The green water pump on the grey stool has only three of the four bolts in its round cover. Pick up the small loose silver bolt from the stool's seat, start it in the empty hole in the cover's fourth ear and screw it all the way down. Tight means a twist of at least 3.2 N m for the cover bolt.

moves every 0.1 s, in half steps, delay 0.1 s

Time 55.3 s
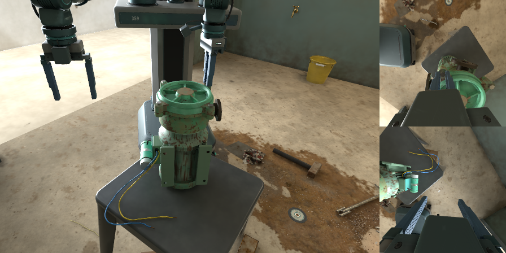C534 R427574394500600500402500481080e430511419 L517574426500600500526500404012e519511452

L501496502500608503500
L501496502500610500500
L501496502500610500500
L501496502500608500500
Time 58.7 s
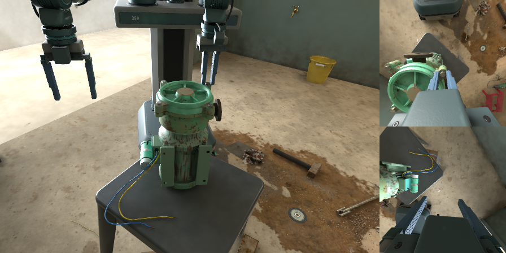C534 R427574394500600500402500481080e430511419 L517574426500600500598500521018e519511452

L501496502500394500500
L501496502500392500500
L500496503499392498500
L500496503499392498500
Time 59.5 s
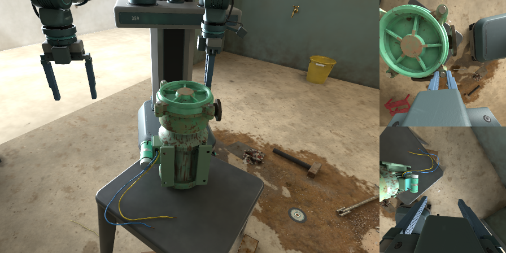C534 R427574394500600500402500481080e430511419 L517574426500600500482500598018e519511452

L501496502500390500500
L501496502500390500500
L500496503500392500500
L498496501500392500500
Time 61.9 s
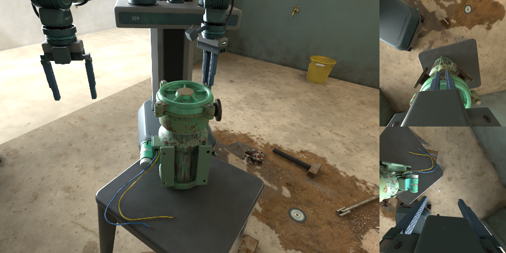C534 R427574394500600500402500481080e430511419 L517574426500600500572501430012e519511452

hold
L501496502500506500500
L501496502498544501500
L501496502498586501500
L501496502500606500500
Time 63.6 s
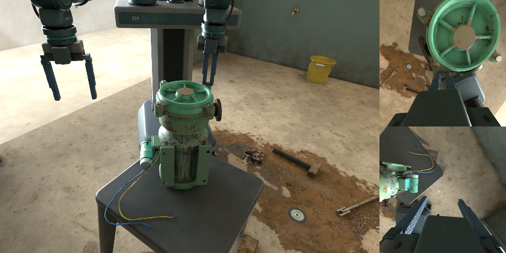C534 R427574394500600500402500481080e430511419 L517574427500600500405499531012e519511452

L500496500498608501500
L500496500498610501500
L500496500498610501500
L500496500498608501500
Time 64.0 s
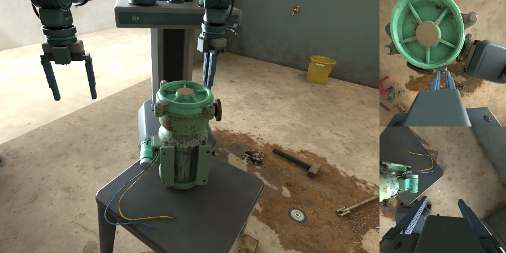C534 R427574394500600500402500481080e430511419 L517574426500600501458499591012e519511452

L498496501498608501500
L498496501498610501500
L498496501498610501500
L498496501498608501500
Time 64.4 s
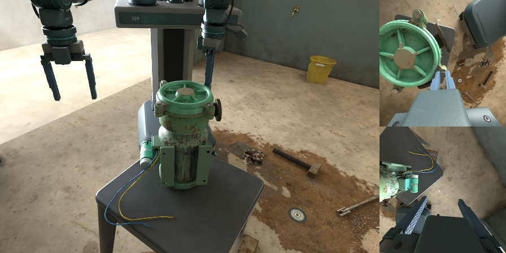C534 R427574394500600500402500481080e430511419 L517574426500600500538500593012e519511452

L498496501498608501500
L500496503500610503500
L500496503500602503500
L500496503498564501500
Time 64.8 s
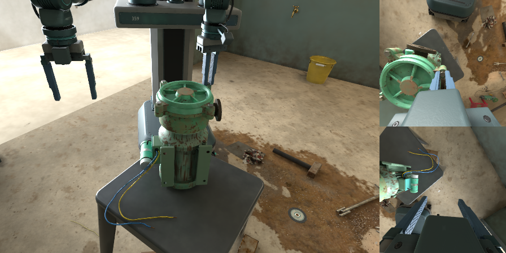C534 R427574394500600500402500481080e430511419 L517574426500600500593500536012e519511452

hold
L500496503500504500500
hold
L500496503500500500514
L500496503500500500506
hold
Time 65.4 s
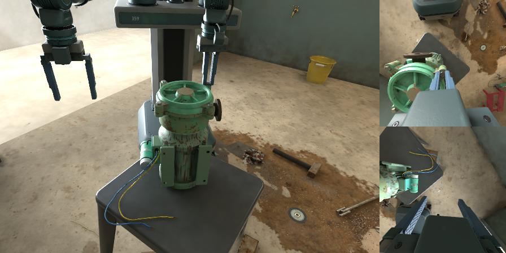C534 R427574394500600500402500481080e430511419 L517574426500600500598500519012e519511452

hold
hold
L500498500
L500498500500492500500
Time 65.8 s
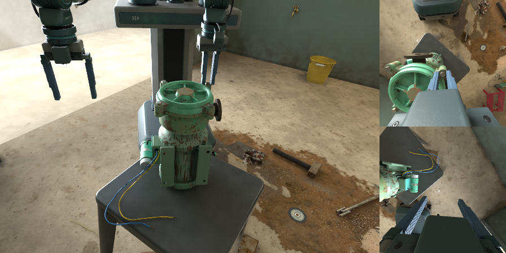C534 R427574394500600500402500481080e430511419 L517574426500600500598500518018e519511452

L501498502500456500500
L501496502500416500500
L501496502500396500500
L501496502500394500500
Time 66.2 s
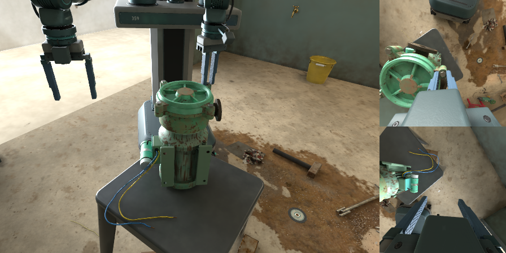C534 R427574394500600500402500481080e430511419 L517574426499600500582500558018e519511452

L501496502500394500500
L501496502502392499500
L500496503502392499500
L498496501500394500500
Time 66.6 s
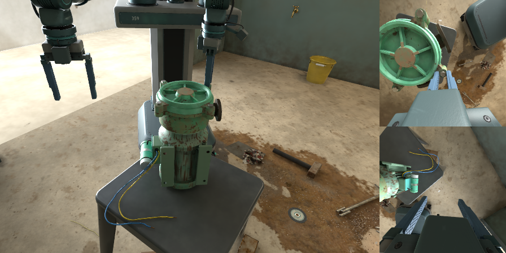C534 R427574394500600500402500481080e430511419 L517574426500600500515500599018e520511452

L501496502500394500500
L501496502500394500500
L501496502502392499500
L500496503502392499500
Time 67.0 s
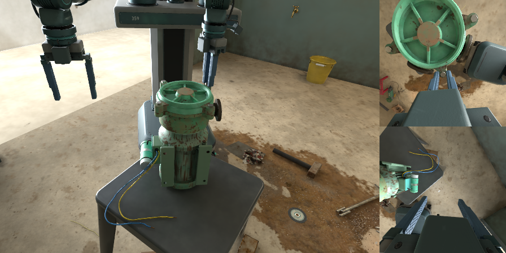C534 R427574394500600500402500481080e430511419 L517574426499600500439499579018e520511452

L500496500499394498500
L501496502499394498500
L500496503500394500500
L500496503500400500500
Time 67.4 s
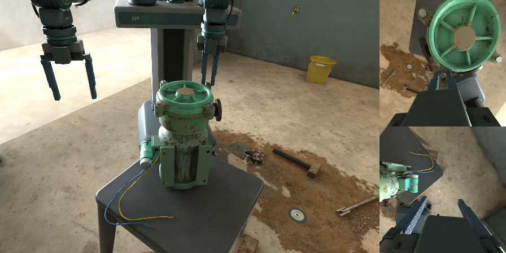C534 R427574394500600500402500481080e430511419 L517574426500600500401500511018e519511452

L501496502500438500500
L501496502500478500500
hold
L500496500500500500482
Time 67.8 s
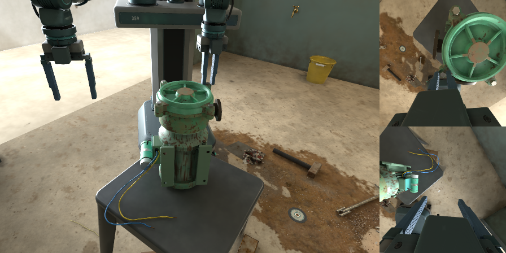C534 R427574394500600500402500481080e430511419 L517574426500600500404500473018e519511452

hold
L500496503
hold
hold
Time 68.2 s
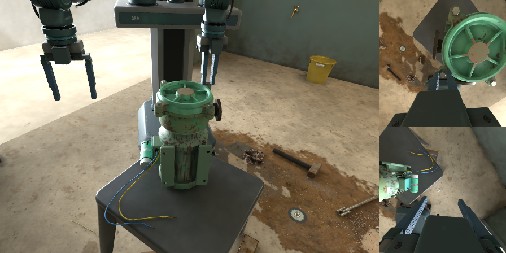C534 R427574394500600500402500481080e430511419 L517574426500600500404500473013e519511452

hold
L501496502500506500500
L501496502498542501500
L501496502498580501500
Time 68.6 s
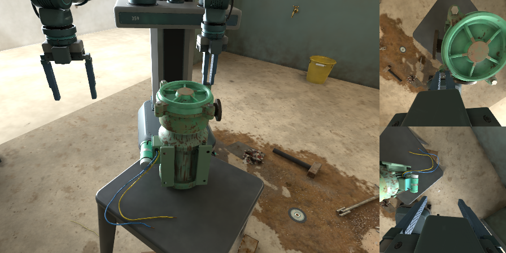C534 R427574394500600500402500481080e430511419 L517574426500600500402500479012e519511452

L501496502500596500500
L501496502500600500500
L501496502500600500500
L501496502500600500500
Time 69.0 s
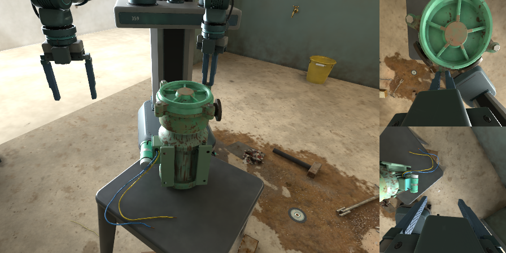C534 R427574394500600500402500481080e430511419 L517574426500600500413500548012e519511452

L501496502500600500500
L501496502500600500500
L501496502498600501500
L501496502498600501500
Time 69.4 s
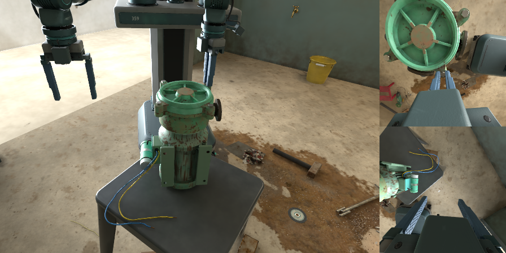C534 R427574394500600500402500481080e430511419 L517574426500600500469500595012e519511452

L501496502500600500500
L501496502500600500500
L501496502500600500500
L501496502498600501500
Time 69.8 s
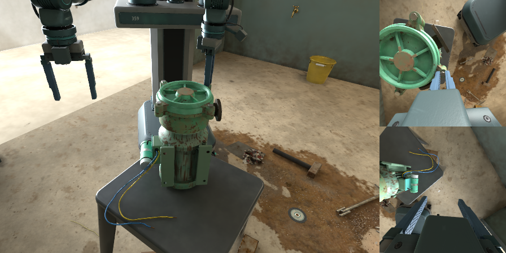C534 R427574394500600500402500481080e430511419 L517574426500600500543500590012e519511452

L501496502498600501500
L501496502500594500500
L500496500500560500500
L500496503500524500500
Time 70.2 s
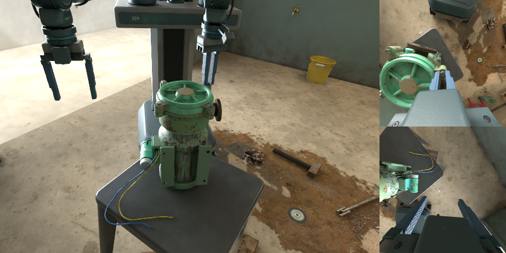C534 R427574394500600500402500481080e430511419 L517574426500600500590500543013e519511452

hold
hold
L500496503500500500515
L500496503500500500505
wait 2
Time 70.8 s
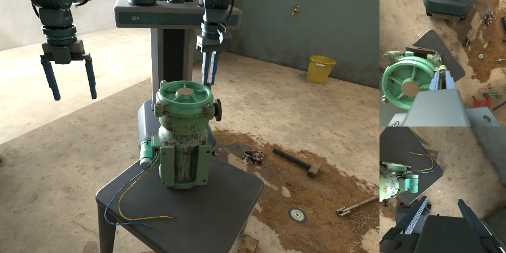C534 R427574394500600500402500481080e430511419 L517574426500600500592500539013e519511452

hold
hold
hold
hold
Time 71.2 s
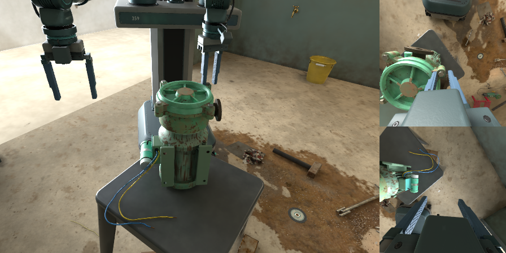C534 R427574394500600500402500481080e430511419 L518574427501600500592499539027e520511452

hold
hold
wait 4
R501488502e500492500 L501488502e502492499
R501472502e500476500 L501472502e502476499
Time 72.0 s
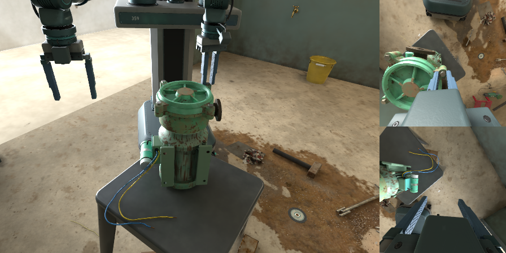C534 R427574394500600500402500481080e430511419 L517574426500600500592500539018e519511452

R500456503e500462500 L501456502e502462499
R500444503e500456500 L500444503e502456499
R501436502e500456500 L500438503e502456499
R501440502e502456499 L500440500e500456497
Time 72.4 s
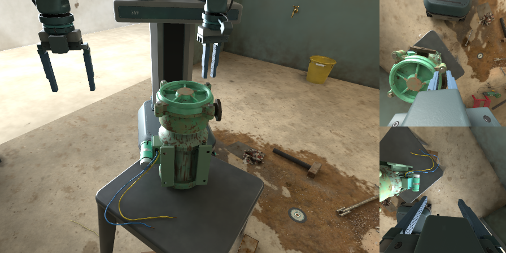C534 R427567394500600500402500481080e430504419 L517567426500600500592500539018e519504452

R501440502e500456500 L500440500e500456497
R500440500e500456500 L500440503e502456499
R500444500e500456500 L500444503e502456499
R500456503e500460500 L501456502e502460499
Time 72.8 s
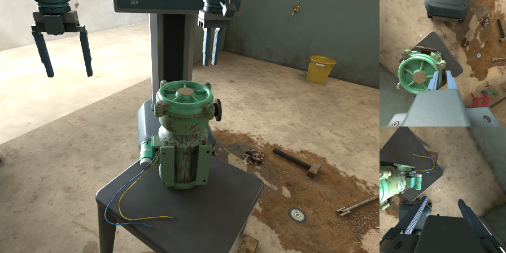C534 R427557394500600500402500481080e430494419 L517557426500600500592500539018e519494452

hold
hold
hold
hold
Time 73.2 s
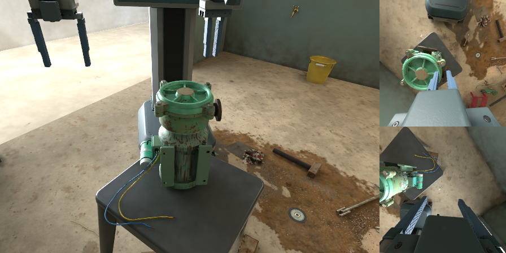C534 R427552394500600500402500481080e430489419 L517552426500600500592500539018e519489452

hold
L500496503500500500532
hold
hold
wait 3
